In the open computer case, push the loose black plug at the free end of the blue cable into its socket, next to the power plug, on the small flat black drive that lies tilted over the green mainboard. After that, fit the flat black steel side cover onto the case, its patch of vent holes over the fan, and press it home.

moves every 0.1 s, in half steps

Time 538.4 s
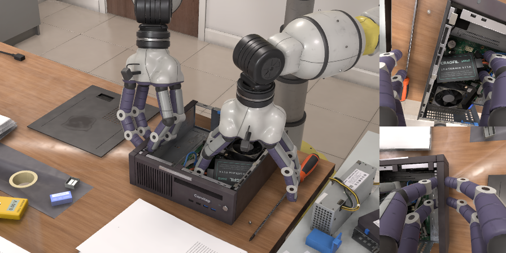C534 R478713554499593463416519551010t528480735i529516732m471520732r471493732e488639703 L538723531501600507403499526202t530616734i529385734m471384735r471616734e634640593

hold
Lt499497501
hold
Lr500497501
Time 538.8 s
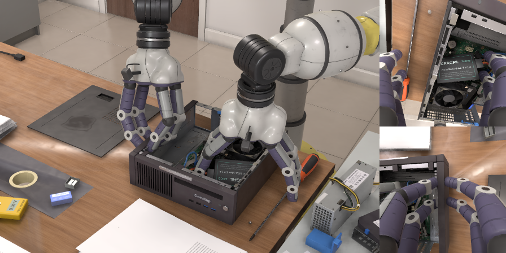C534 R478713554499593463416519551010t528480735i529516732m471520732r471493732e488639703 L538723531501600507403499526202t529616734i529385734m471384735r471616735e634640593

hold
hold
hold
L506502501
R497496500 L507502499t500496501
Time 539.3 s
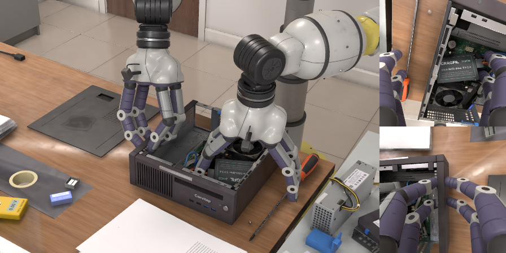C534 R478713554499593463416519551010t528480735i529516732m471520732r471493732e488639703 L538723531501600507403499526202t529616734i529385734m471384735r471615735e634641593

hold
hold
R497498500 L507502499
L507502499t501497501
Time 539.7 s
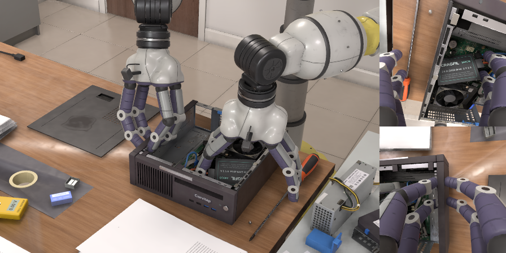C534 R478713554499593463416520551010t528480735i529516732m471520732r471493732e488639703 L539723531501600507404499526202t529615735i529385734m471384735r471615735e635641593

R496498501
R494500499 L507504499
Lt500497501r500498500
hold
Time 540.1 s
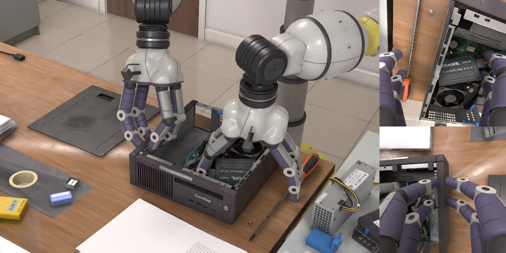C534 R478713554499593463416520551010t528480735i529515732m471519732r471493732e489639703 L539723531501600507404499526202t530616734i529385734m471384735r471615734e635641592

hold
hold
L503500500t499496502
L500500500499502496500
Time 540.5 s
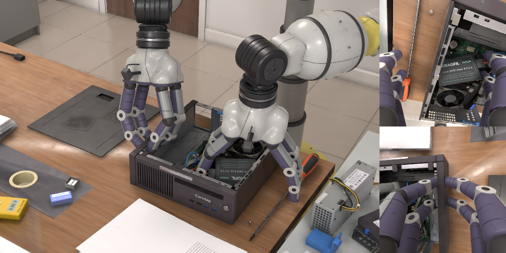C534 R478713554499593463416520551010t528480735i529515732m471519732r471493732e489639703 L539723531501600507404499526202t530616735i529385734m471384735r471615734e635641592

L497498500
L497498500499502496500r500498501
L498498501499502496500
L497498503499502496500
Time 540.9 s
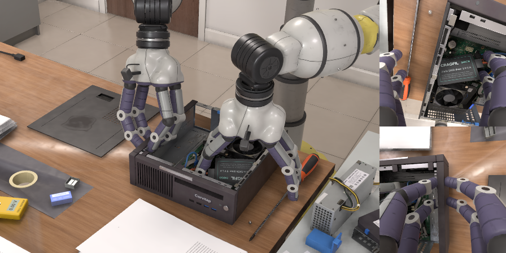C534 R478713554499593463416520551010t528480735i529515732m471519732r471493732e489639703 L538722531503600506404501527202t529614735i529385734m471384735r471615735e633640593

L496498501499500496500t500498500
L496496501499500496500r500499501
L496494501498502491500
L496490501495502488500t501500500
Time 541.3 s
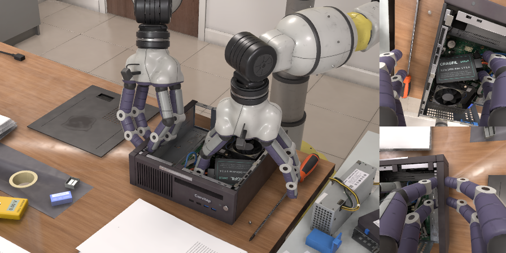C534 R478713554499593463416519551010t528480735i529515732m471519732r471493732e489639703 L538721531507600506404505527202t529613735i529385734m471384735r471615735e629638594

L493488501495502488500
L494488502495502488500t500501500r500499500
L493488501495502488500r500501500
L493488501494502487500
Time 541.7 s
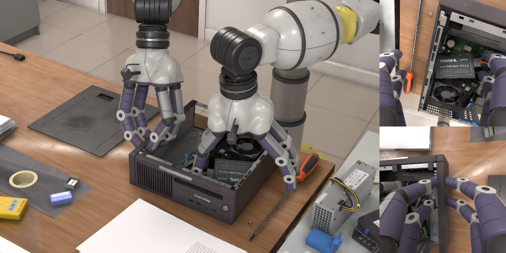C534 R478713554499593463416519551010t528480735i529515732m471519732r471493732e489639703 L537718531515599503405514527202t530614735i529385734m471384735r471615735e621635597

L494490502494502487500t500501500
L494490502495502488500
L491490502495502488500
L491490502494502487500r500499499
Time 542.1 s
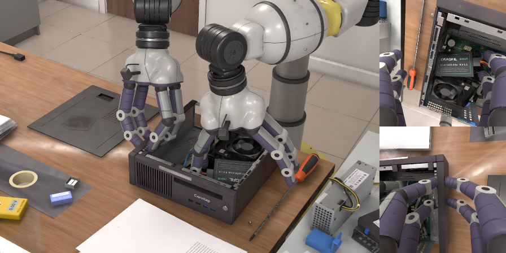C534 R478713554499593463416519551010t528480735i529515732m471519732r471493732e489639703 L536716531523597500406522528202t530615735i529385734m471384735r471615735e611632602

L491490502493502488500
L494490502494502490500
L496494501496502493500r500501500
hold
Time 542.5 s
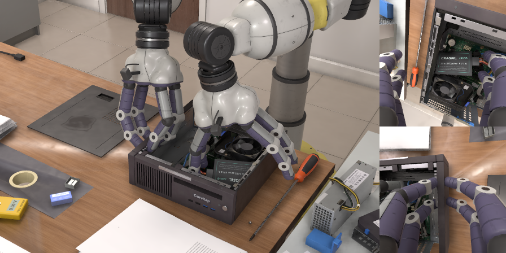C534 R478713554499593463416519551010t528480735i529515732m471519732r471493732e489639703 L535714531529596497408528528202t530615735i529385734m471384735r471615734e603630607

hold
L500500500
hold
L500500503
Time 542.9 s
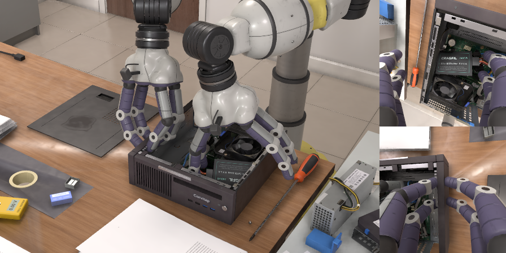C534 R478713554499593463416519551010t528480735i529515732m471519732r471493732e489639703 L535714531529596497408529528202t530615735i529385734m471384735r471615734e603630607

L501500502499498498500
L503500503
L501500504500498500500
hold
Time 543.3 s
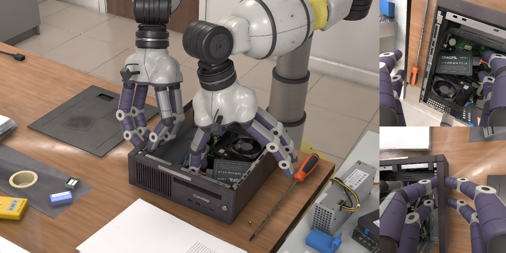C534 R478713554499593463416519551010t528480735i529515732m471519732r471493732e488639703 L535714532529596497408529526202t530615735i529385734m471384735r471615734e604630606

L501500502502498499500
L503500503502498499500
L501500504500498500500
L503502503500498500500r500501500
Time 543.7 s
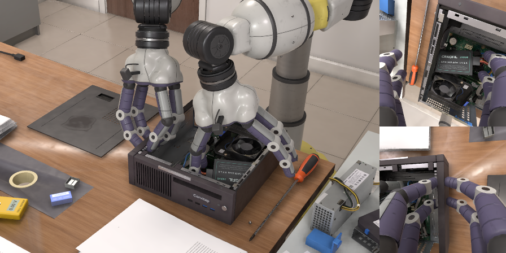C534 R478713554499593463416519551010t528480735i529515732m471519732r471493732e488639703 L535714532529596498407529524202t530616735i529385734m471384735r471615735e604630606

hold
L501500502t500500499
hold
hold
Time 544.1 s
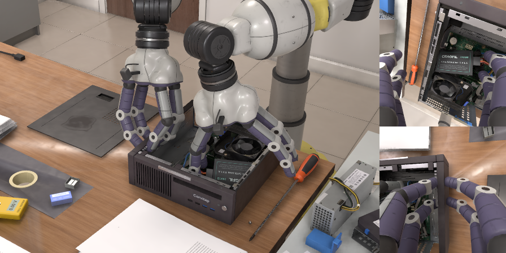C534 R478713554499593463416519551010t528480735i529515732m471519732r471493732e488639703 L535714532529596498407529524202t530616734i529385734m471384735r471616735e604630606

Lt500499500
Lt500499501
L500498500
L500498497500502500500
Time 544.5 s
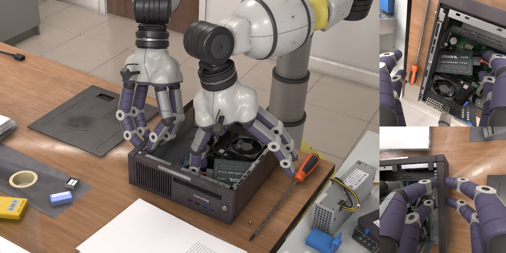C534 R478713554499593463416519551010t528480735i529515732m471519732r471493732e488639703 L535714532529596498407529524202t530616734i529385734m471384735r471615735e604630606

L499496496500504500500
L501496494500504500500t500499500
L499498496500504500500
L501500494500504500500
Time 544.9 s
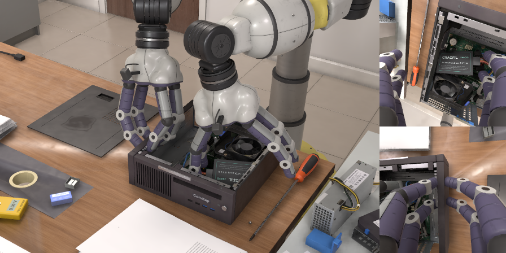C534 R478713554499593463416519551010t528480735i529515732m471519732r471493732e489639703 L535714531529596497408529526202t530615734i529385734m471384735r471616735e604629606

L501500494500504500500
L499498496499504498500
L499500496r500499500
L499500496500504500500
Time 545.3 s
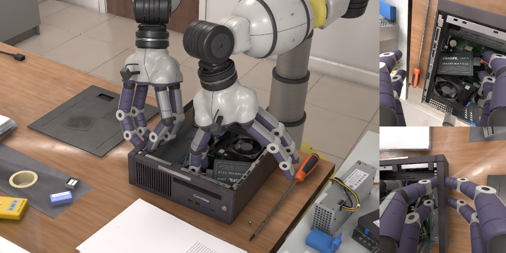C534 R478713554499593463416519551010t528480735i529515732m471519732r471493732e489639703 L535713530529596497409529529202t530615734i529385734m471384735r471615735e602629607

L501502494
L502502496500502500500
L499502498499502498500
L499502498499502498500
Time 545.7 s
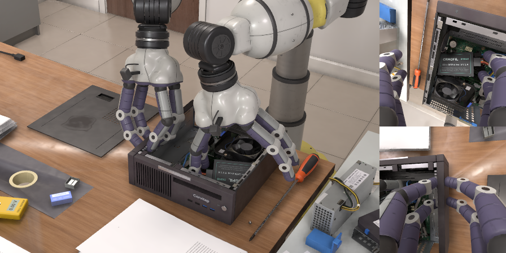C534 R478713554499593463416519551010t528480735i529515732m471519732r471493732e489639703 L535714529529596496409529530202t530615734i529385734m471384735r471615735e601629608

L500502500t500501500
hold
L503502500
hold
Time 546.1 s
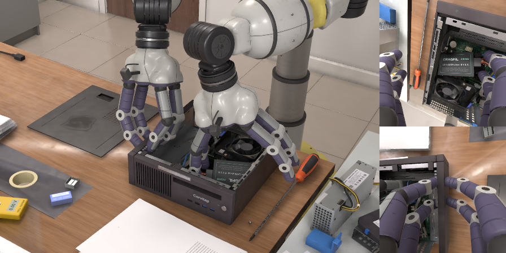C534 R478713554499593463416519551010t528480735i529515732m471519732r471493732e488639703 L535714529529596496409529530202t530616734i529385734m471384735r471615735e602629607

L503502500
hold
L501502502t500499500
hold
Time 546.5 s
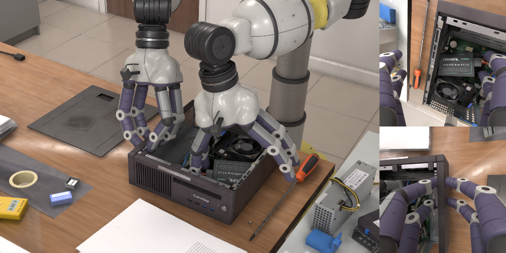C534 R478713554499593463416519551010t528480735i529515732m471519732r471493732e488639703 L536714529529596496409529530202t530616734i529385734m471384735r471615734e603629607

hold
hold
L503504500501502502500
L504506499501502504500t500499501
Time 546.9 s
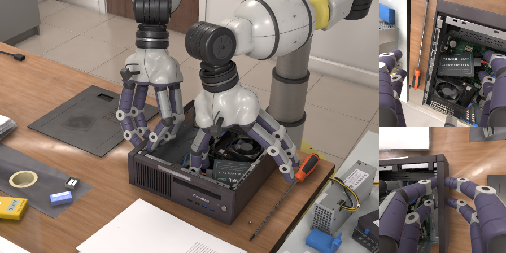C534 R478713554499593463416520551010t528480735i529515732m471519732r471493732e489639703 L536715529528596496409528531202t530615734i529385734m471384735r471615734e604630606

L509508498502500506500
L509506498502500506500
L507508499502500506500
L506510498502500506500
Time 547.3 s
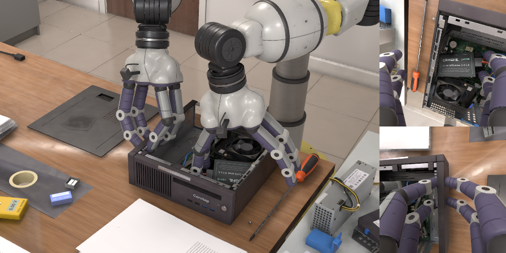C534 R478713554499593463416519551010t528480735i529515732m471519732r471493732e488639703 L537716529523597497408522531202t530616735i529385734m471384735r471616734e612631601

L506510498504500505500t499499500
L507510499504500505500
L507510499502500506500t500498500
L506508498502500506500r500499501
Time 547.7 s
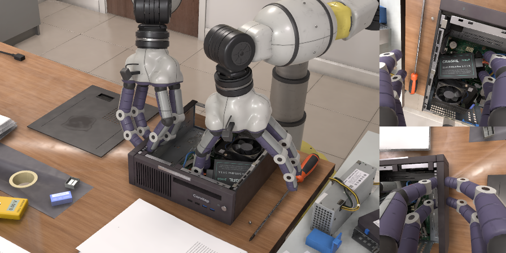C534 R478713554499593463416519551010t528480735i529515732m471519732r471493732e488639703 L537717529518598499407517531202t529616734i529385734m471384735r471616734e617633599

Rt501531485i501462479m501463481r501531483 L506508498502500506500t500498501
L506508498504500505500
hold
hold
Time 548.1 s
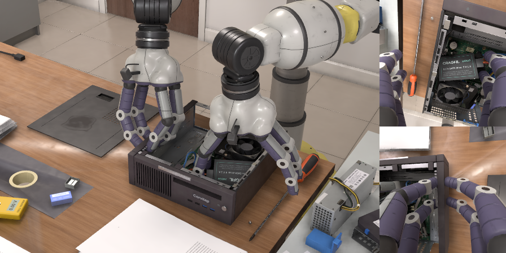C534 R478713554499593463416519551010t529480735i529515732m471519732r471493732e488639703 L538718529514599502406513531202t529616734i529385734m471384735r471616735e621634597

L501502502499502498500t500497501
Lr500498500
hold
hold
